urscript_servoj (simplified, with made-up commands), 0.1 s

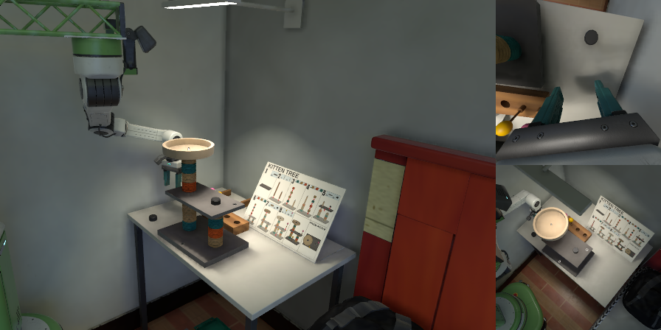R joints -97 63 100 72 -67 -76 -19, 625 394 888, -4 -3 -100, -62 78 0, 58. Torso joints 594. Base. Camera 300 -1257 1541, 38 87 -31, 92 -39 4
servoj([-1.6845, 1.1004, 1.7485, 1.2554, -1.1757, -1.3222, -0.3403])
rq_move(99)
set_torso([0.594])
set_base([0.000, 0.000, 0.0000])

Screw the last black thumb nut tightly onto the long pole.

servoj([-1.7830, 1.0556, 1.8317, 1.2798, -1.1242, -1.2301, -0.2305])
